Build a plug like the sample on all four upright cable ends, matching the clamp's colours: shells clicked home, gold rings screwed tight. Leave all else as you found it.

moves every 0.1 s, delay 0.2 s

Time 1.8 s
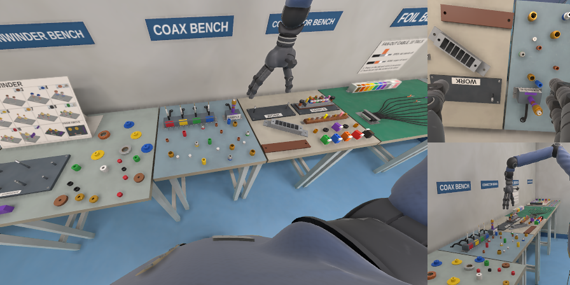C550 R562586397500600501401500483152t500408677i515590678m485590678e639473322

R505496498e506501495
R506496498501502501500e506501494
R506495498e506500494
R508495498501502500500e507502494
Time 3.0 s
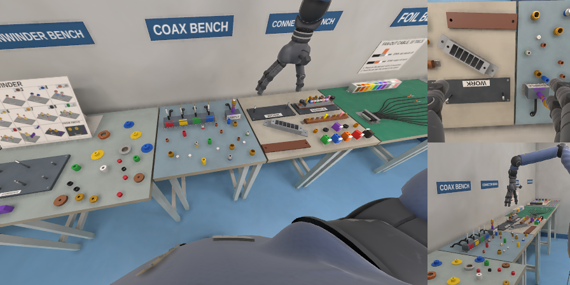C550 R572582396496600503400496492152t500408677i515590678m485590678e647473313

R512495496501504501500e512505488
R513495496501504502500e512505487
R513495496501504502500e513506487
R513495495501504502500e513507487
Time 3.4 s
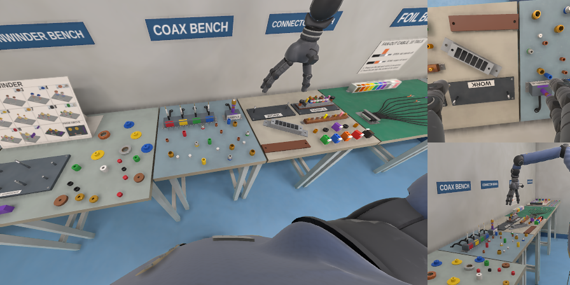C550 R577581395494600505400494498152t500408677i515590678m485590678e651474307

R513495495501504502500e513507486
R513495495501504503500e514508486
R513496494500504503500e514509486
R513496494501504503500e514509485
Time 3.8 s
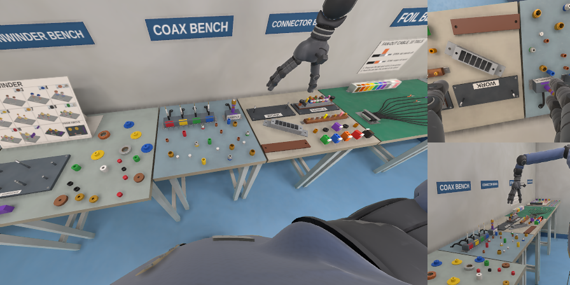C550 R583579394490599506401490503152t500408677i515590678m485590678e657476301

R513497494501504503500e514511485
R512496494501504503500e514511485
R511497494500504503500e514512486
R511498493500504504500e515513485
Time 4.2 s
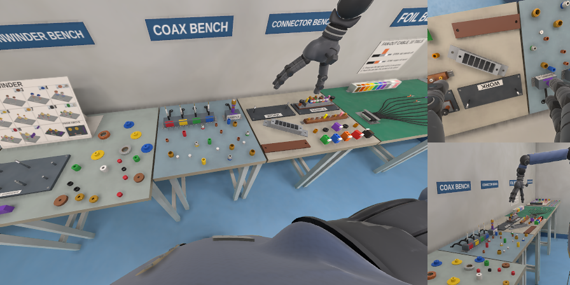C550 R589578392486599508401485509152t500408677i515590678m485590678e662479294

R511499493501504504500e515514484
R511499493501505504500e515515484
R510500493501504504500e514516486
R509501493500504504500e515518486
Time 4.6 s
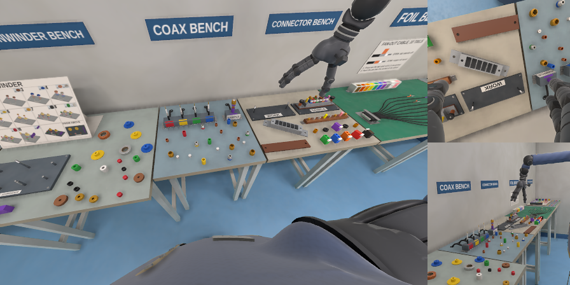C550 R594578390481598510403479514152t500408677i515590678m485590678e668484287

R508501493500504505500e514518487
R506501493500504505500e515520486
R506502493500504505500e514520487
R505503493500503505500e513522488
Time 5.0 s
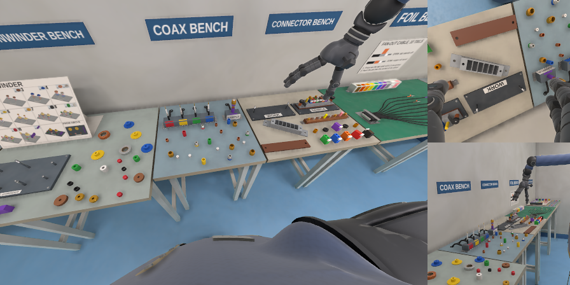C550 R598579387475596512406473520152t500408677i515590678m485590678e674490281

R503503494500503505500e513522488
R502504494500503506500e513524489
R501504494500503506500e512524490
R500504495500503506500e512526491
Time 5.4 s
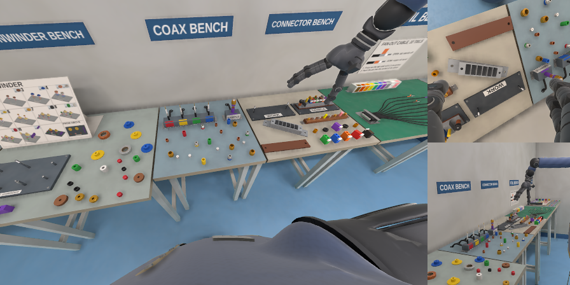C550 R600580385468594513409466525152t500408677i515590678m485590678e679498276

R498504495500502506500e511527492
R496504496500502506500e510527494
R494505496500502506500e510528494
R493505496500502506500e509529496
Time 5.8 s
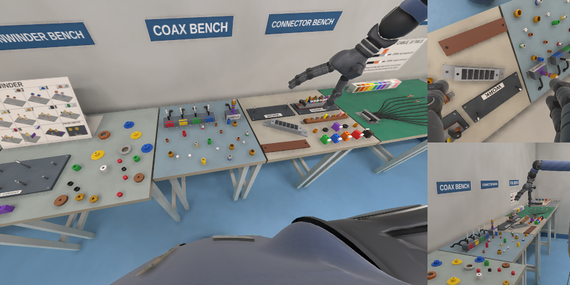C550 R600583383460591515414458528152t500408677i515590678m485590678e684508272

R492506496499501507500e508530498
R490506497499500507500e507529500
R489507498499500507500e506529501
R487507498500501506500e505530501
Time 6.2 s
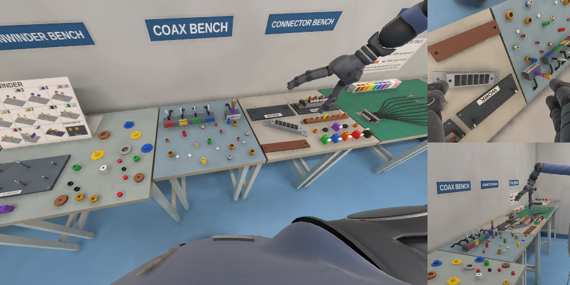C550 R598585382452586515419450531152t500408677i515590678m485590678e687519270

R486507498500501506500e504529501
R484506498499500506500e503529505
R483506499499499506500e502528507
R482507500499499506500e500526508
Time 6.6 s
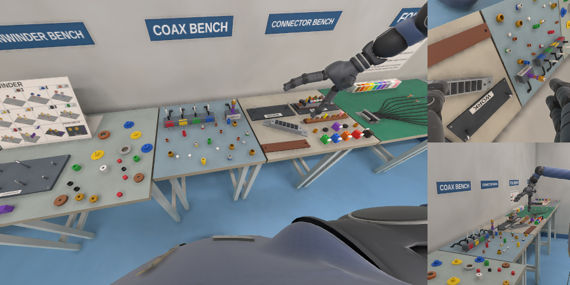C550 R593589382445582515424443532152t500408677i515590678m485590678e690531270

R480507501499499506500e500524508
R479507500498499506500e500522509
R477507500498498505500
R476505501499498505500
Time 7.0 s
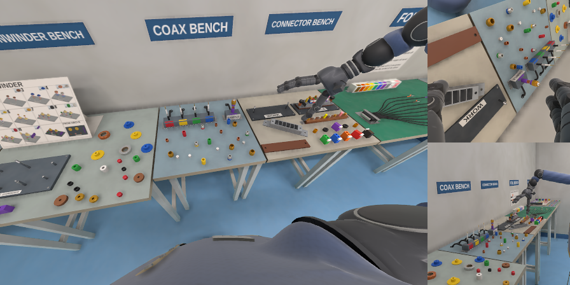C550 R586592382437577513429437532152t500408677i515590678m485590678e690543274

R475505501499498505500
R473504500499497505500e497515512
R472503500499497504500e495515515
R469502500499496504500e494514519
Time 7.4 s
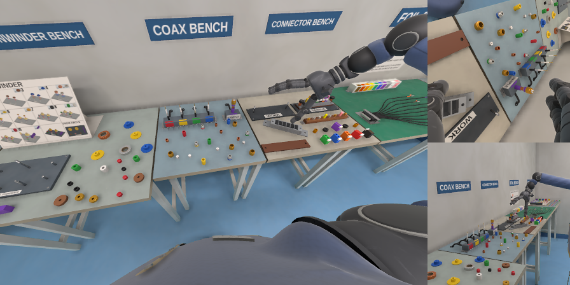C550 R576595382431572510433433532152t500408677i515590678m485590678e689554280

R468503499499496504500
R469501499499496504500e493513517
R469501498499496504500e493512519
R468498499499496503500e491511521
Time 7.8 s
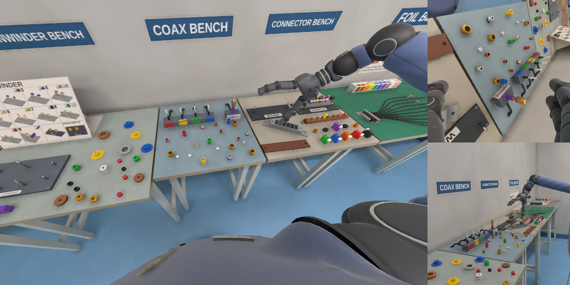C550 R564597383427568505436429529152t500408677i515590678m485590678e686561288

R467498498499496503500e490511523
R466498497499495503500e489510523
R466498496499495502500e489506522
R467496496500495501500e488504524
